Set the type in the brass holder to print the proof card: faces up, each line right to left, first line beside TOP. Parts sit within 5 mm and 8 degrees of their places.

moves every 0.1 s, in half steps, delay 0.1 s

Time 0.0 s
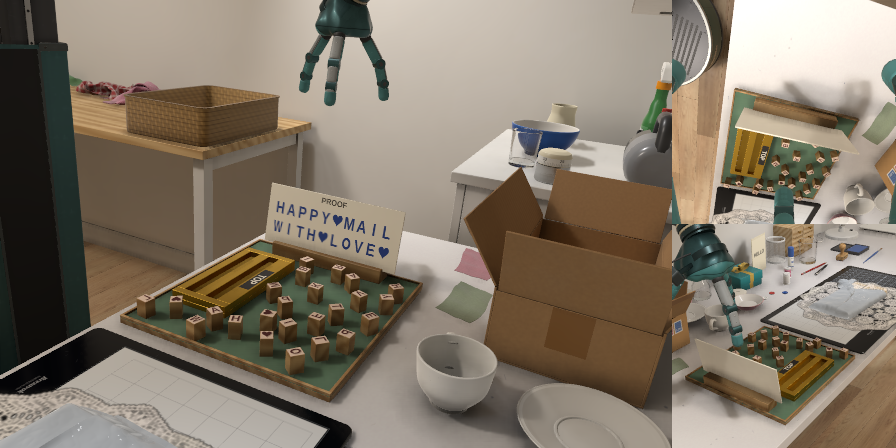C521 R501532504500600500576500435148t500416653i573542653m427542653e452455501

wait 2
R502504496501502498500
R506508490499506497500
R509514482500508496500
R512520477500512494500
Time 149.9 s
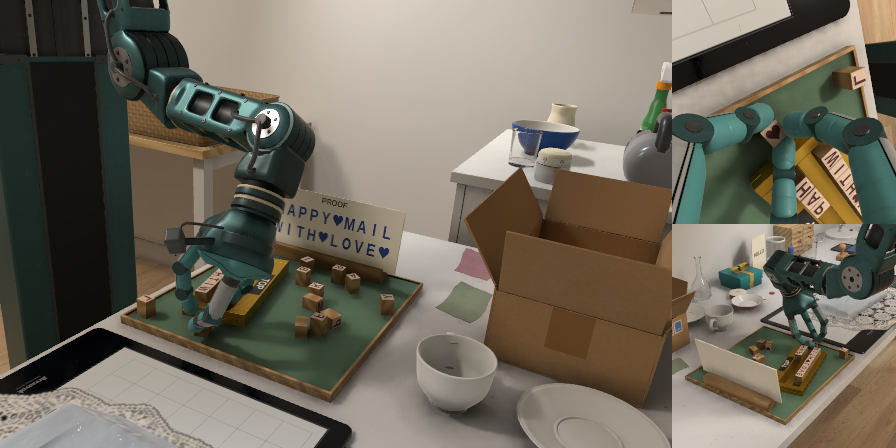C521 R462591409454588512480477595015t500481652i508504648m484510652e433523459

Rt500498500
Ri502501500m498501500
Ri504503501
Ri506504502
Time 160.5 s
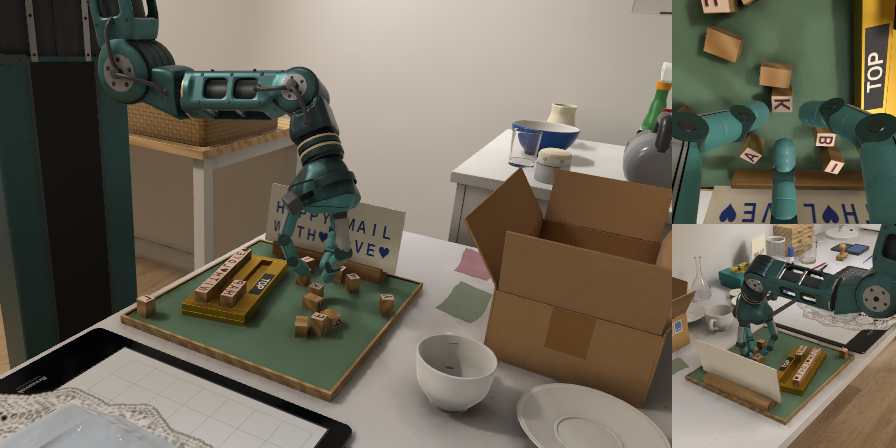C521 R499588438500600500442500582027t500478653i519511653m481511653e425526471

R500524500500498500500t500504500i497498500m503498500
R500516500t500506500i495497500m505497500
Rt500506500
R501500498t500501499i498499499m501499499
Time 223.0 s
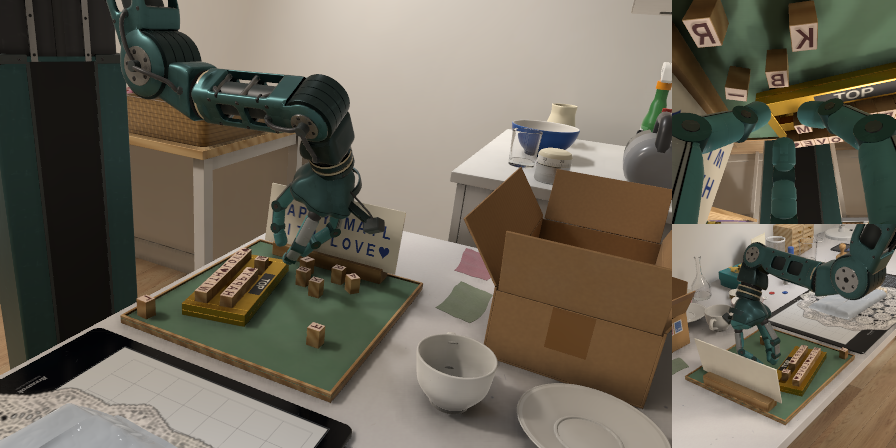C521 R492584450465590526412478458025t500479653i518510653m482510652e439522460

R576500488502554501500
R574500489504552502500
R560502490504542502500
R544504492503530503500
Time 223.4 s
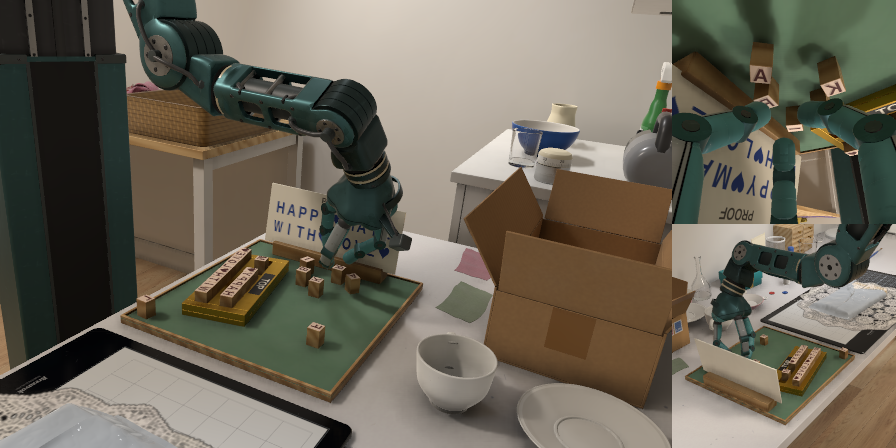C521 R508585448476589539403477492025t500479653i518510653m482510652e447517455

R526504495502518501500
hold
hold
hold
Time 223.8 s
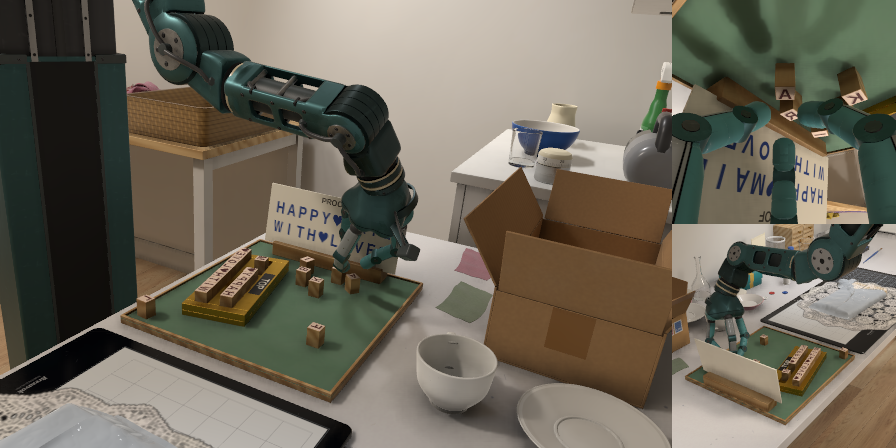C521 R511585447479588542403477500025t500479653i518510653m482510652e450516454

hold
hold
R500512500500496500500
R499524502500494500500
R499528502
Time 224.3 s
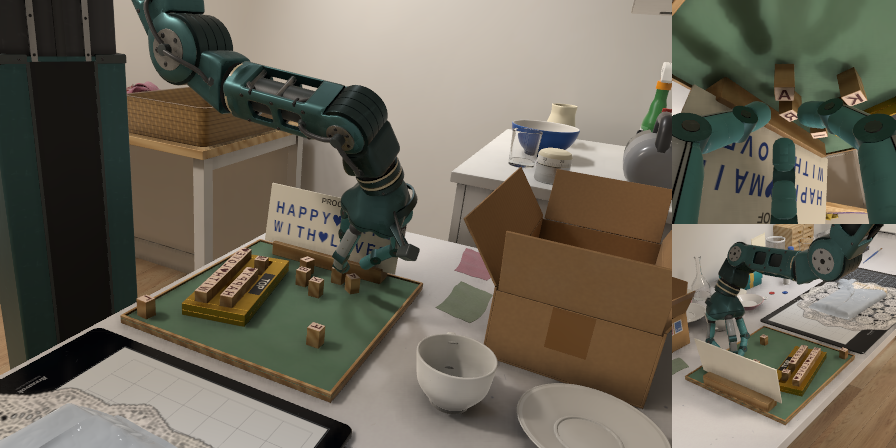C521 R511587447478588542403477498025t500479653i518510653m482510652e451515454

R498524499t500504499i497498499m502499500
R501514498t500506499i495497499m504498500
R501506498t500506500i495497500
R501502498t500499500i501500500m504498500
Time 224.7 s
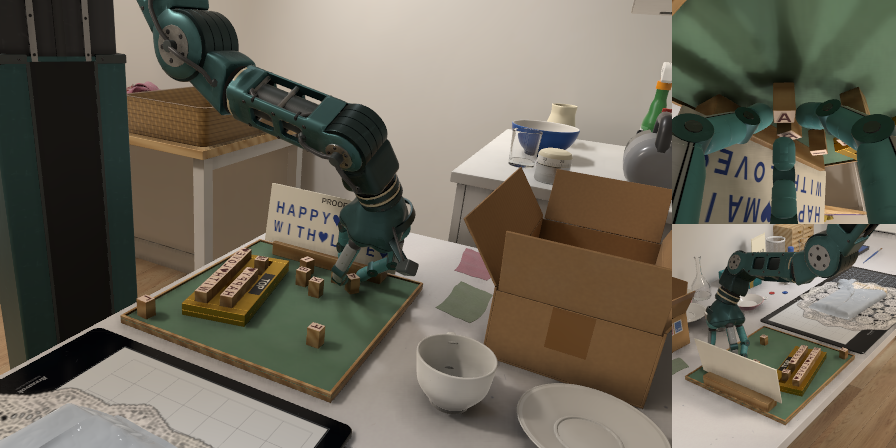C521 R511591447478588541403477497019t500483652i515509653m484509652e452514453

R501500498t500501499i498499499m501499499
R501494498t500505497i493496496m504497497
R499486497499498502500t500507497i492495496m506497497
R492488493500494500500
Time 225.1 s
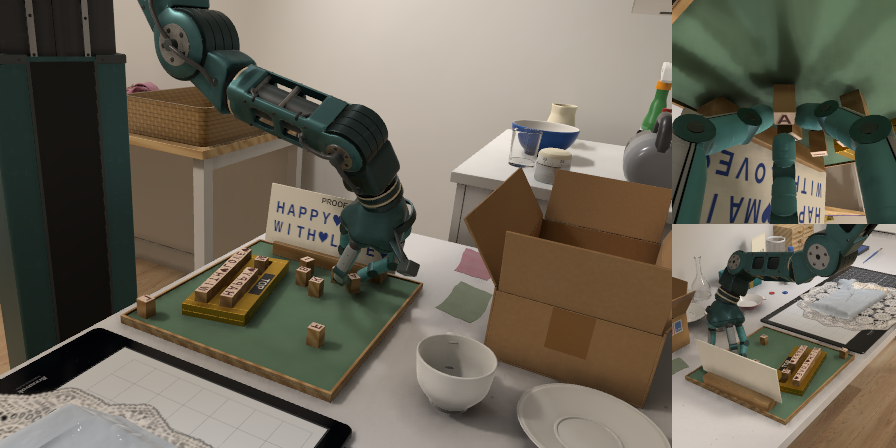C521 R511590447478588541403477497015t500484652i515508652m488507650e452514453

R488494487500488500500
R485500483500486500500
R487502484500486500500
R491508490
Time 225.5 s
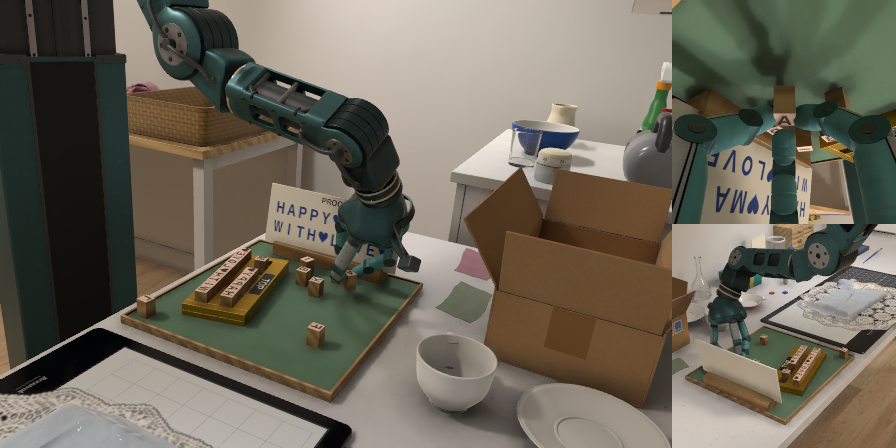C521 R508589444474588539403477489011t500484652i515508652m492505649e452514451

R497512497
R500512500i492495496
R500506500m501499499
hold
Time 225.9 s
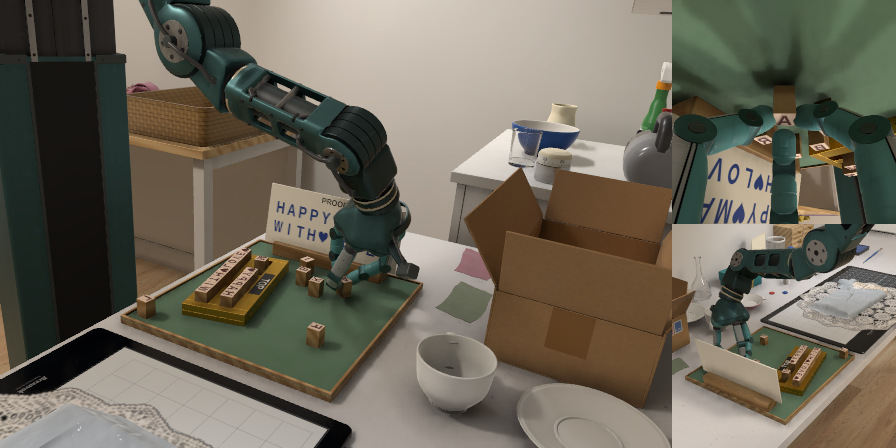C521 R508591443473588539404477487011t500484652i514508652m492505649e453513450

hold
hold
Rt500505498i494496497
Rt500502499i498499499
Rt500499500i501500500m499500500
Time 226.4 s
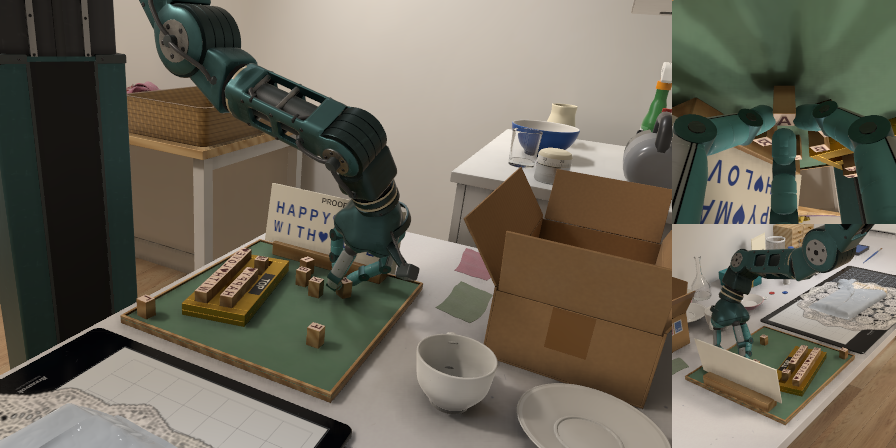C521 R507591443473588538404477487011t500484652i514508652m493504648e453513450

R500500500499502502500t500499500i501501500m498501500
Rt500498500i502501500
Rt500498500i502501500m497502501
Rt500498500
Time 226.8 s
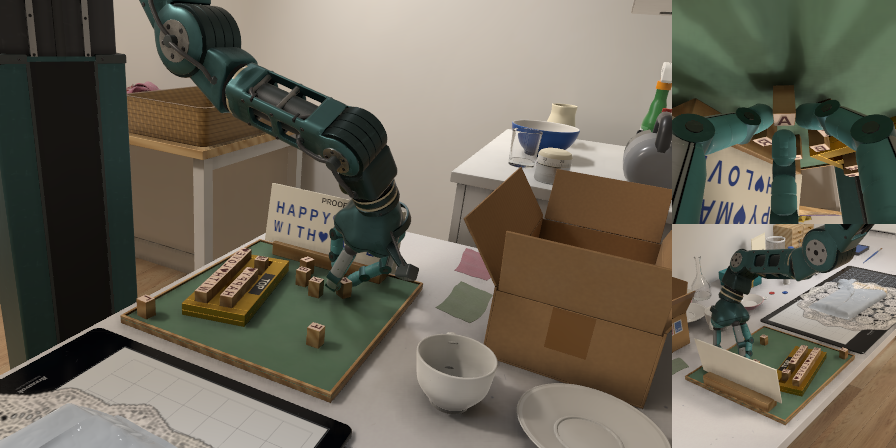C521 R507591443473588538404476488015t500482652i516509652m491505648e453513451

Rm497502501
R500500500t500499500m495503502
Rm494503502
Rt500499500m495503502
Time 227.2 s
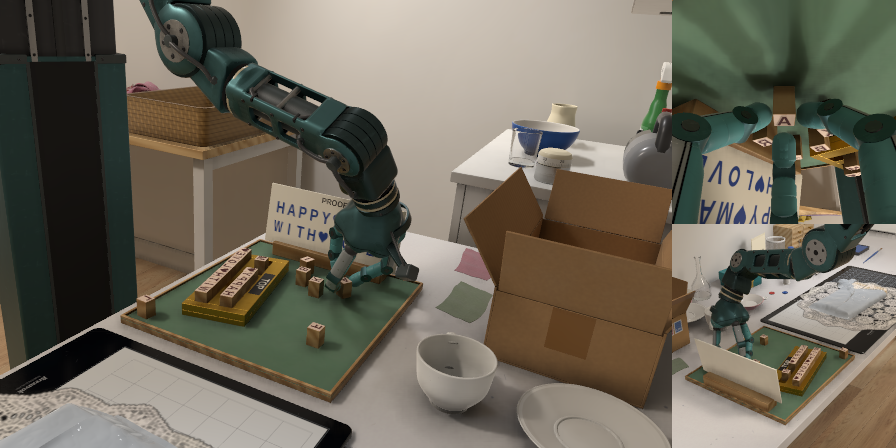C521 R507591443473588538404476488020t500480652i517510652m487508650e453513450

R500494500m497502502
R500488500
R500478500m499501501
R500472500499498497500t500499500i502501500m498501500
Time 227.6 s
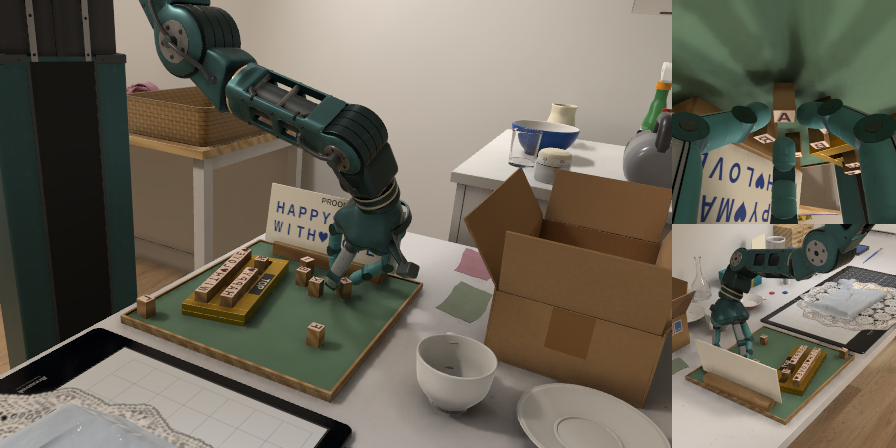C521 R507590443473588538404476488024t500479652i517510652m483510652e452514451

R500478500491488485500
R497490501478476474500
R499496502469466466500
R499498502464460461500
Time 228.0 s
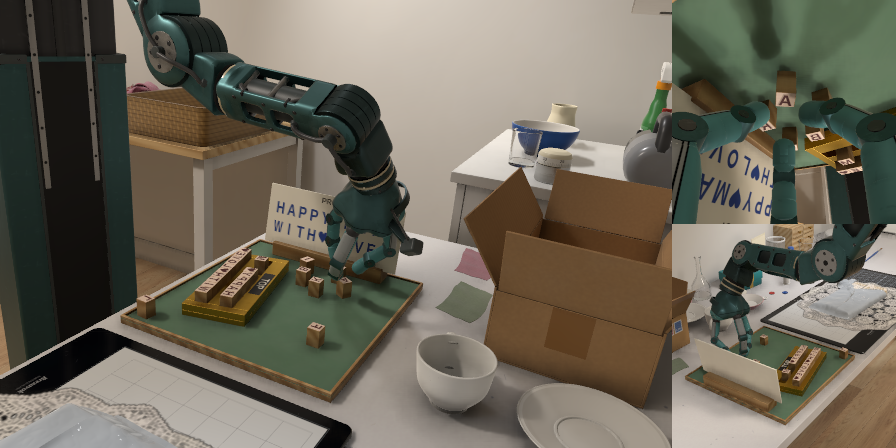C521 R508586443482595526403487478027t500478652i519511652m481511652e443520458

R500498500465464468500
R500500500472472478500
R501500498486484488500
R500502500
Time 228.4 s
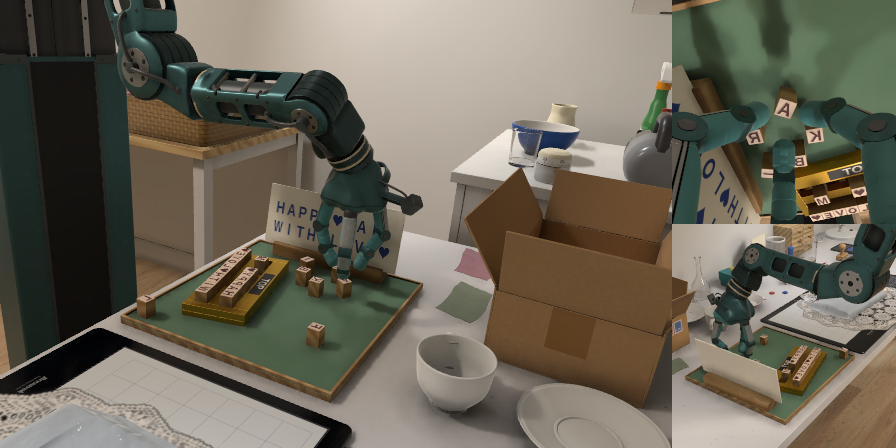C521 R508586442499600501410499457027t500478652i519511652m481511652e434524464

R500500500500500500500
R500500500
R502502501
R509510504500502500500
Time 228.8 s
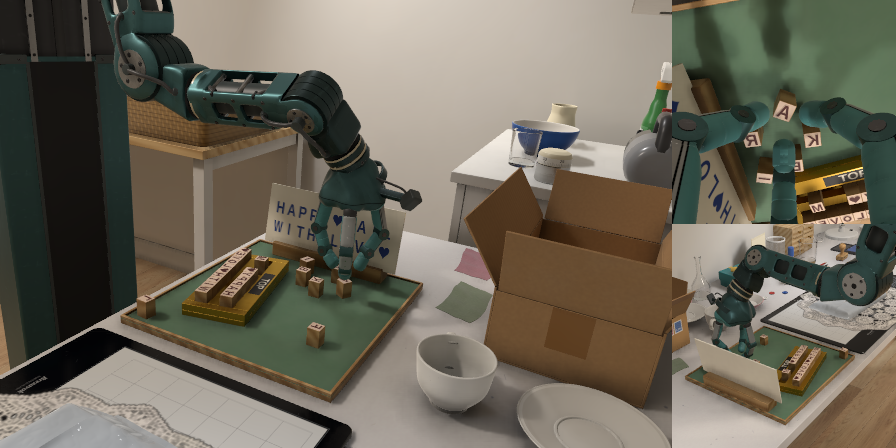C521 R508586442500600500410500456027t500478652i519511652m481511652e434524464

R517520507500504500500
R513526505500504500500
R506528502t500502500i498499500m502499500
R500520500t500504500i496498500m504498500
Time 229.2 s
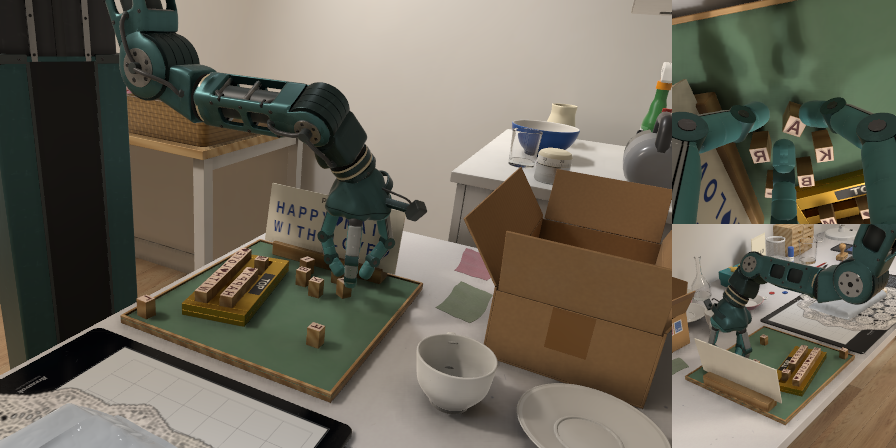C521 R511591443500600500409500458026t500479652i519511652m481511652e436523464

R498508499t500504500
Rt500504500i496498500m504498500
R496500500t500501500i499499500m501499500
R498492499t500502498i495497497m505497497
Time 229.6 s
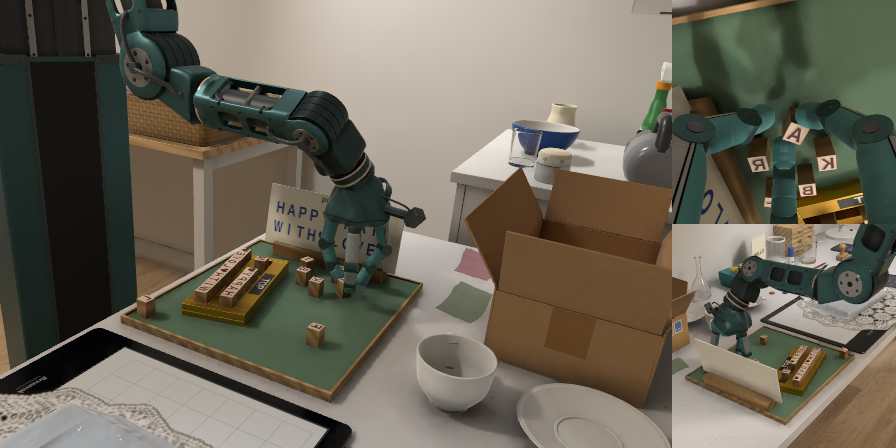C521 R511592443500600500409500458019t500484652i516509653m484509653e436523464

R497482501500498500500t500504498i492495496m508496496
R489460506501492503500t500504498i492495496
R475446514501482507500
R455454525503464510500
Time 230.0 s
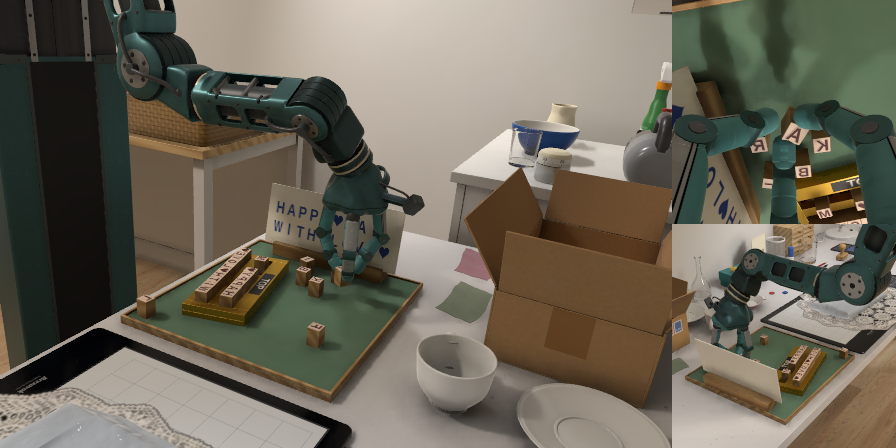C521 R508584444498600500412498452015t500487650i515509652m485509652e434524464

R436474534505448515500
R426490539508442516500
R425498541510442517500
R425502541512442518500
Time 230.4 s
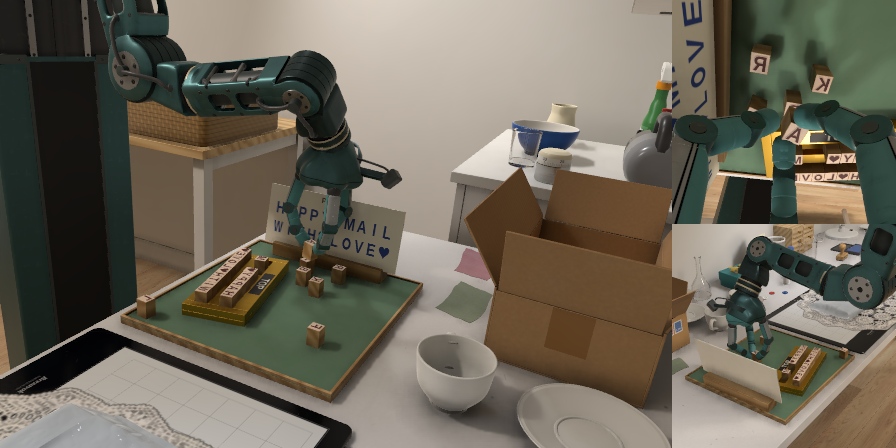C521 R493581452487599502438493422015t500488650i515509652m485509652e430525466

R429502540513442516500
R444506531512454513500
R460510523509470510500
R480508511506484507500
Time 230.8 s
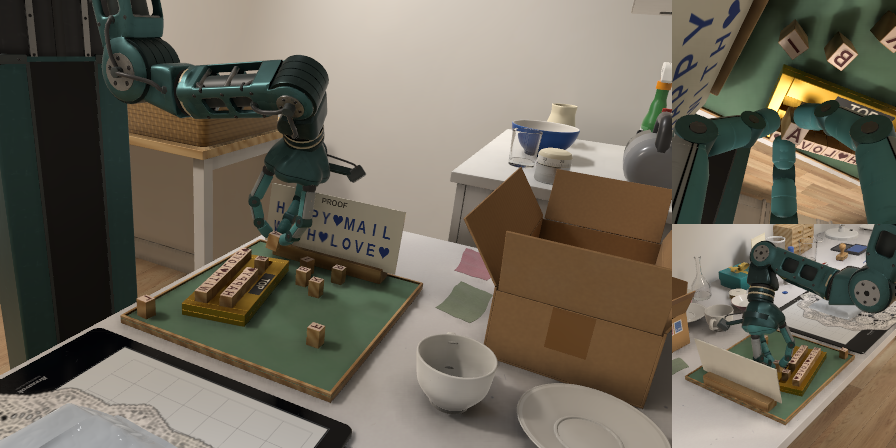C521 R480582459477597503468496405015t500488650i515509652m485509652e428526468

hold
hold
R500500500
hold
hold
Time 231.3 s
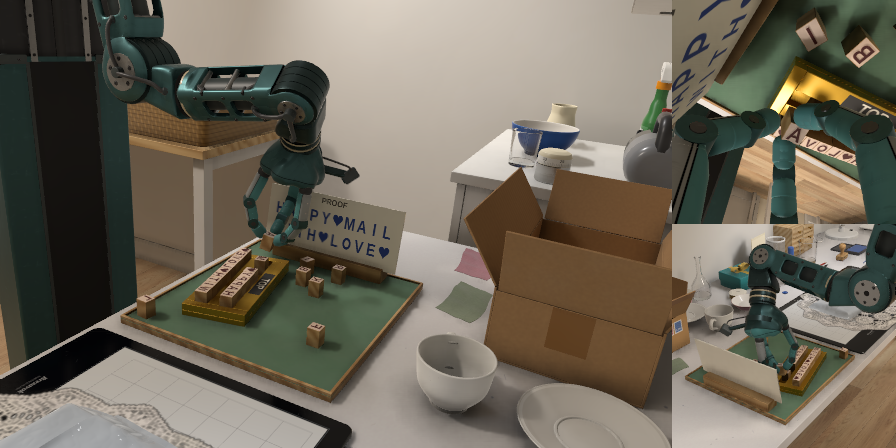C521 R479582460476597504471496405015t500488650i515509652m485509652e428526468

hold
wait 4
R497514497
R497526492
R497528492
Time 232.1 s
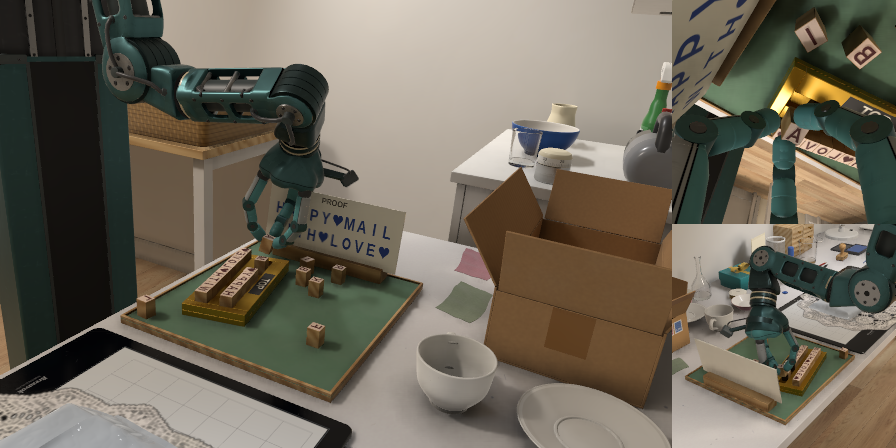C521 R479585459475597504470496405015t500488650i515509652m485509652e428526468

R500520494
R502512496
R503504497
R505502498499500497500
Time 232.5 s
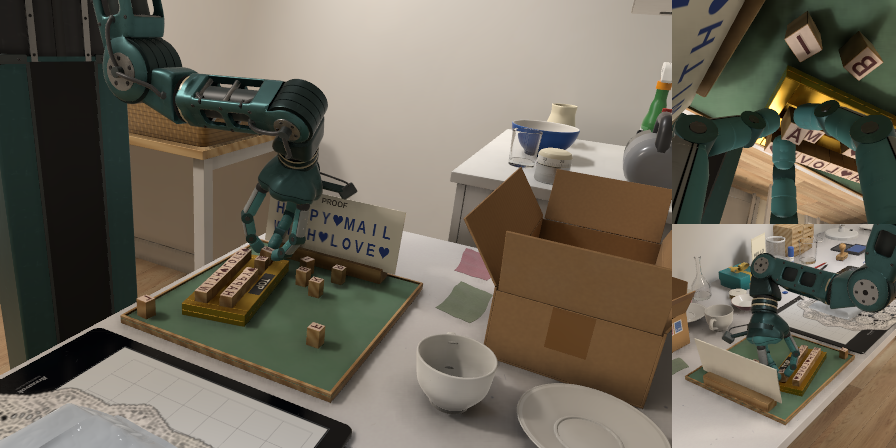C521 R479588458475597504470496405015t500488650i515509652m485509652e429526467

R504502500499500493500
R495504502496500483500
R489504500494500472500
R485502494493500469500
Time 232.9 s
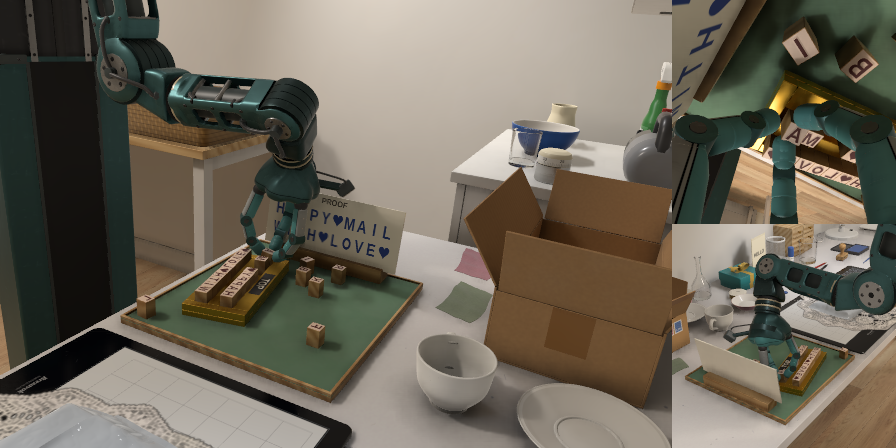C521 R479589458487599501470497405015t500488650i515509652m485509652e422527470

R486502486494500474500
R491502481495500485500
R493502480
R496500479
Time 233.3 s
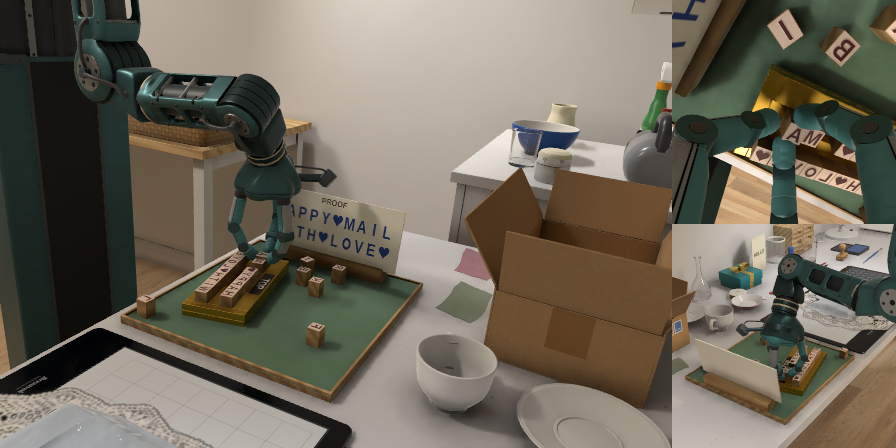C521 R477589454500600498470498405015t500488650i515509652m485509652e415528473

R495500481
R495500485
R497500492
R499500497
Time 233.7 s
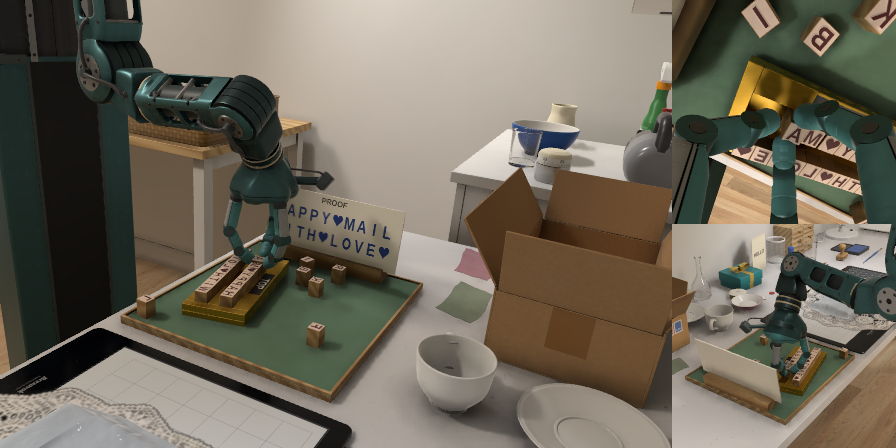C521 R476589451500600498470498405015t500488650i515509652m485509652e416527472

hold
hold
hold
hold
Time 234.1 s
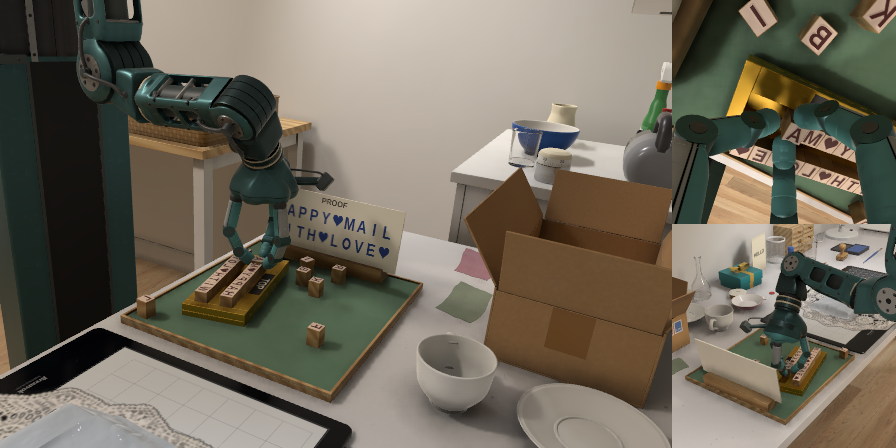C521 R476589451499600498470498405015t500488650i515509652m485509652e416527472

hold
hold
hold
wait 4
Rt500498501i495497498m504498498
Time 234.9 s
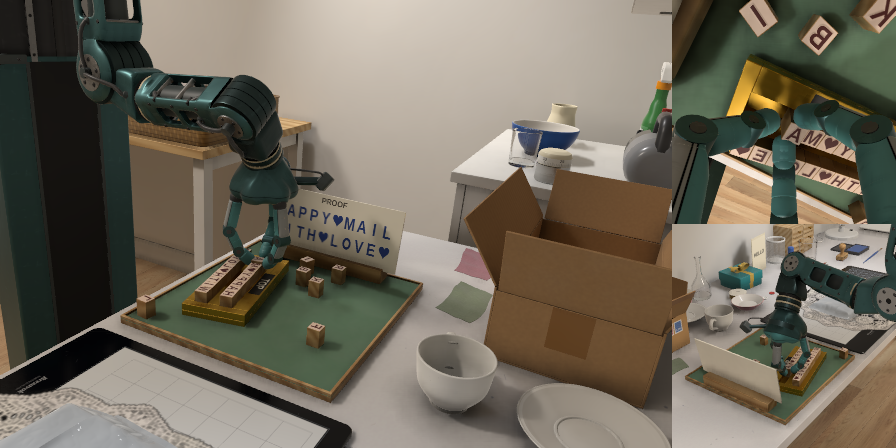C521 R476589451499600498470498405015t500487650i515509652m485509652e416527472

Rt500494502i500500499m500500499
R500500500500502500500t500492502i502501500m497502500
Rt500494502i502501500m497502501
Ri502501500
hold
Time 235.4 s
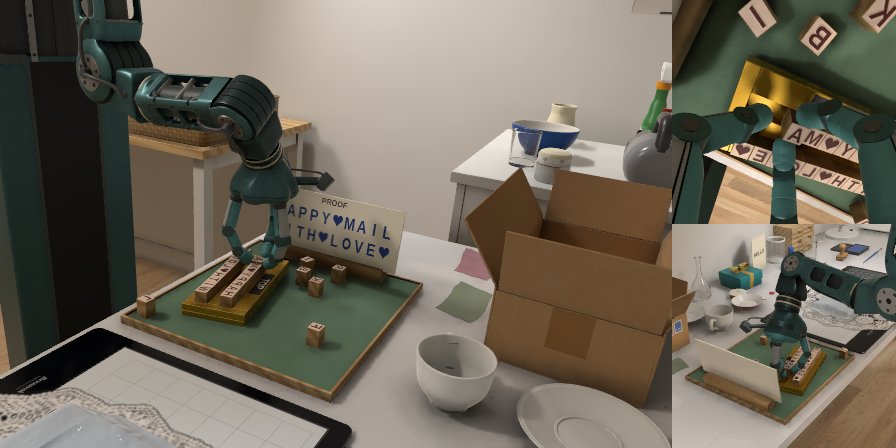C521 R476589451499600498469498405023t500480652i517510652m483510652e416527472

Rm497502501
hold
hold
R500494500
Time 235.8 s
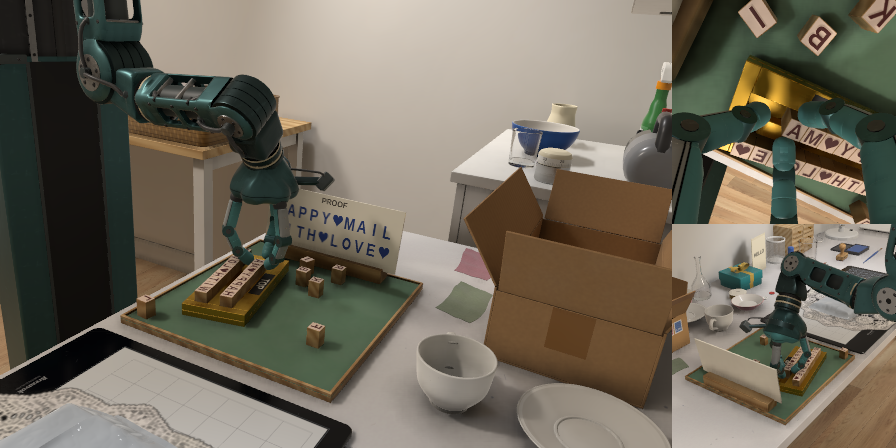C521 R476589451499600498469498405024t500479653i518511652m483510652e416527472

R500488500t500499500m495503502
R500478500m497502501
R502472501502504501500m499500500
R515482506505528504500m501499499
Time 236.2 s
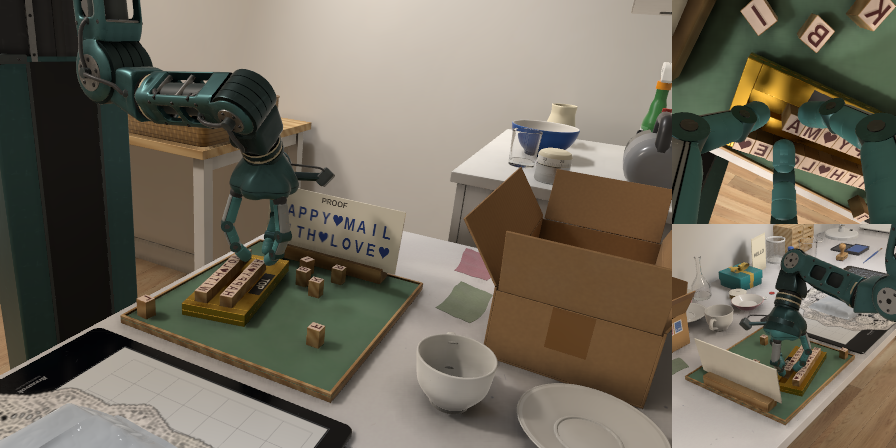C521 R476586451499600498469498405028t500478653i518511652m479512653e416527472

R529494514510556508500
R539500520511578511500
R544500525511588515500
R546500525509592519500
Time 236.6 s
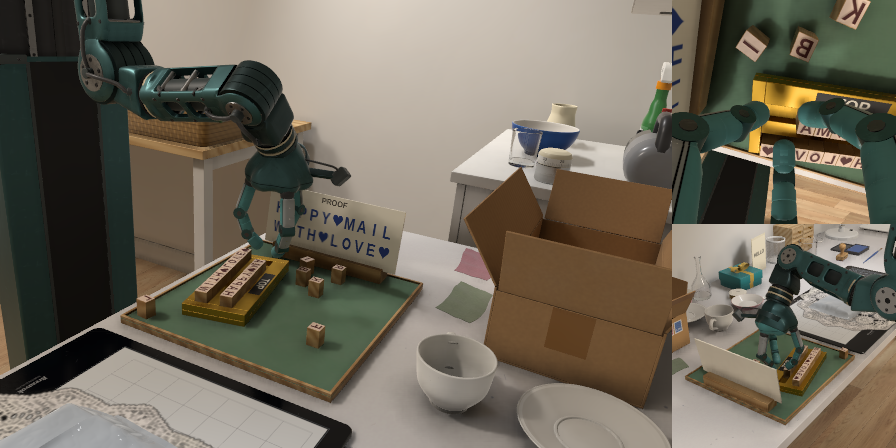C521 R482584454493600506431500428027t500478653i518511652m480511652e418527472

R546500525507590520500
R538504522506574518500
R527508518503554514500
R514504508501530507500
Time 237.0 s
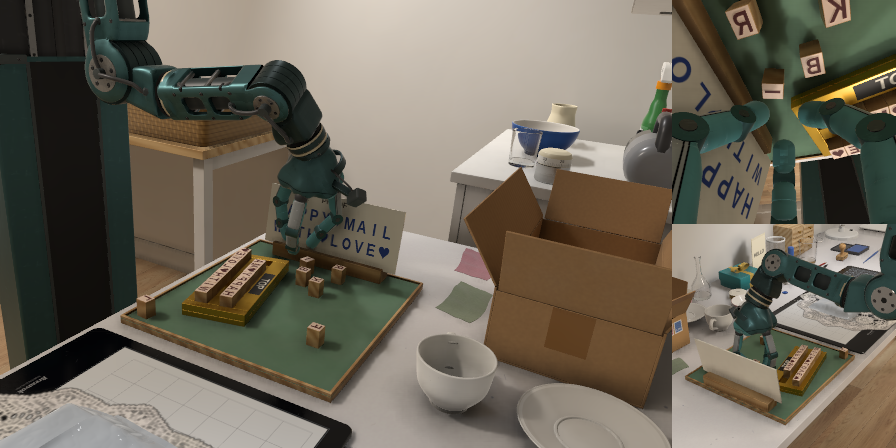C521 R491585460486597518403490478027t500478653i518511652m480511652e421527471

hold
hold
R497500501500500500500
hold
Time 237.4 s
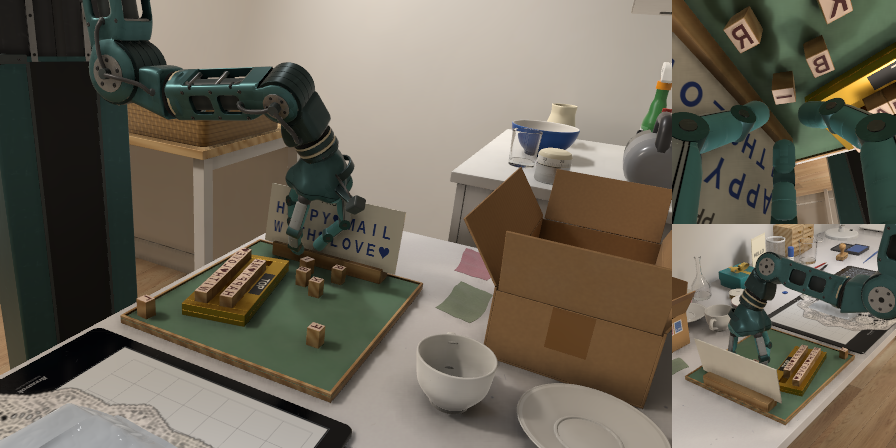C521 R492585460486597519402488487027t500478653i518511652m480511652e422527471

hold
R500514500500498500500
R500526500
R500528500
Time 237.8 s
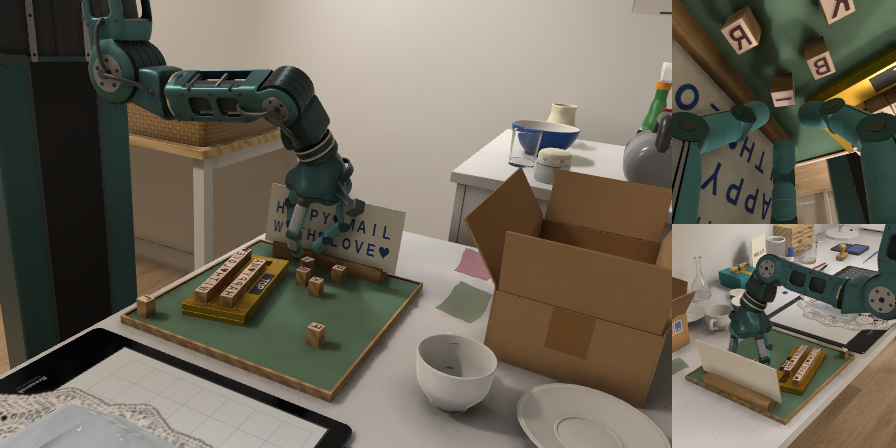C521 R492588460485597519402488486027t500478653i518511652m481511652e422527471

R500524500t500503500i498499500m502499500
R501514498t500506500i496498500m504498500
R501506498m504498500
R501502498t500502500i499499500m504498500
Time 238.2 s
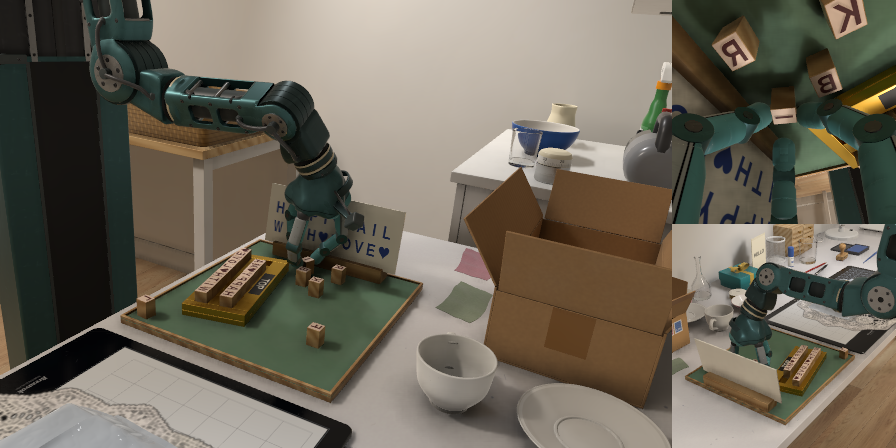C521 R492591460485597519402488486021t500482653i517510653m483510652e422527471

Rt500500499i501500500m504498500
R501492498t500505498i495497498m503498498
R499480497500496500500t500508497i491495496m506496496
R497460497503482497500t500508497i490494495
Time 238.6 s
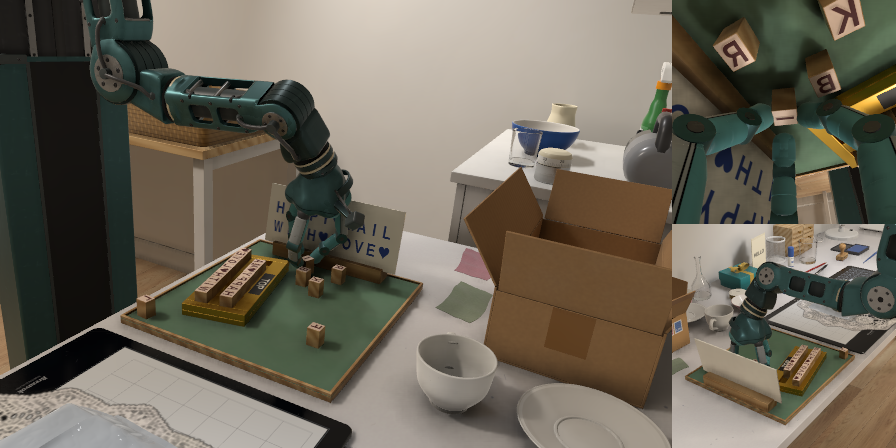C521 R492590460485597519402488485016t500484652i516509652m488507650e422527471

R493448495507464494500
R491462490511438489500i491495496
R486484486515416485500
R487496484517406481500
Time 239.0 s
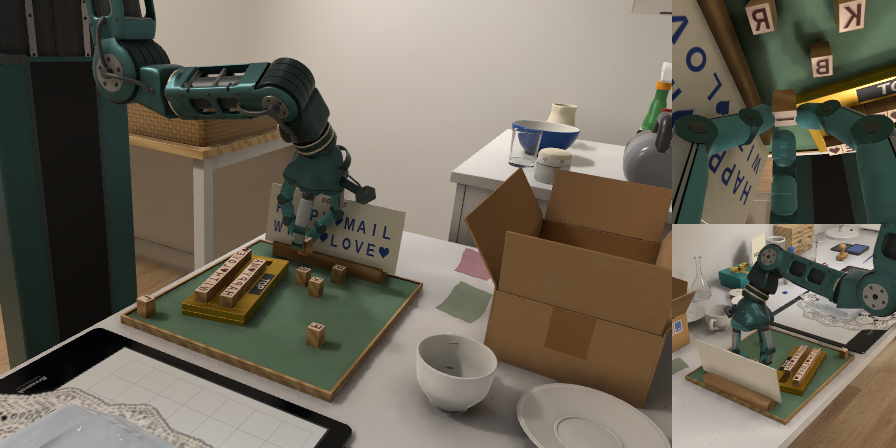C521 R490582458485597520417498445013t500484652i516509652m491505649e426526468

R488500482515404478500
R487500484507406473500
R486500488497410464500
R483500493480418453500
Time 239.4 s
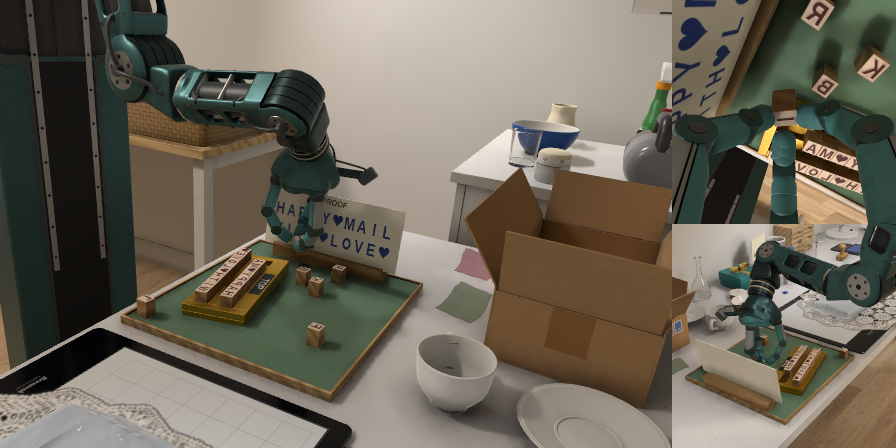C521 R487582455493599515472513405013t500484652i516509652m491505649e430525464

R483500495469426444500
R484500496462426445500
R487500495457422452500
R487500495457416463500
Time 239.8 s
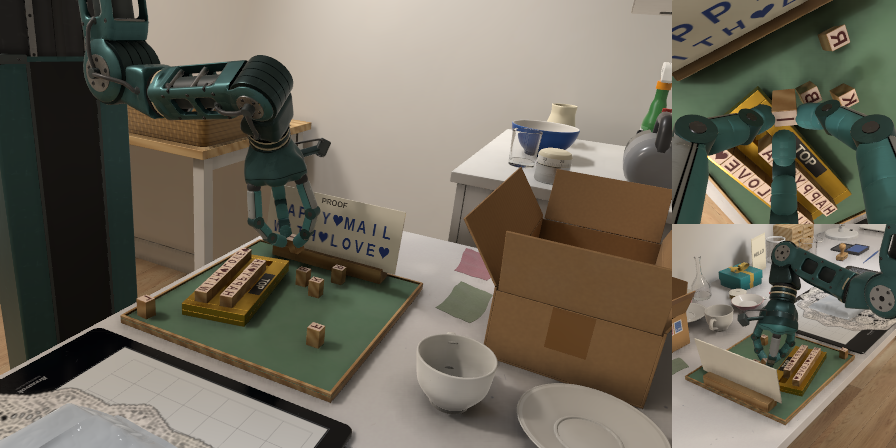C521 R485582453529596495529486405013t500484652i516509652m491505649e416527472

R488502493457412474500
R490502494459410485500
R492500494460408492500
R491500496461406499500
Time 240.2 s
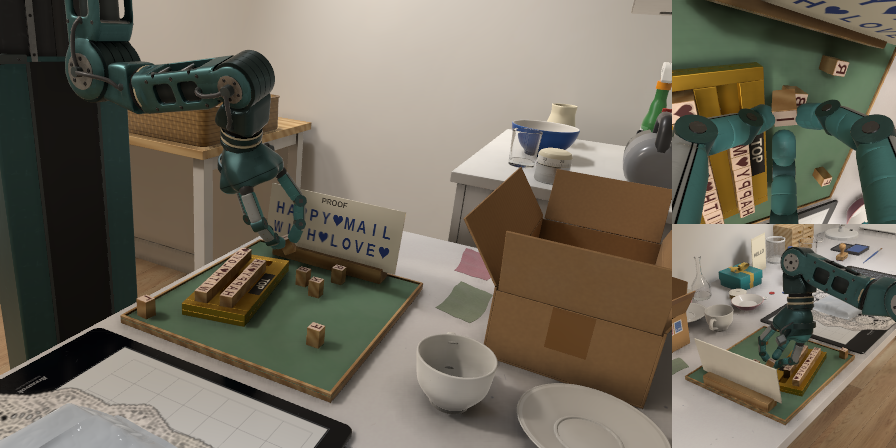C521 R483582451547588493575456451013t500484652i516509652m491505649e410528476

R491500496464406505500
R493500497469404511500
R496498500473404519500
R497498501479404526500
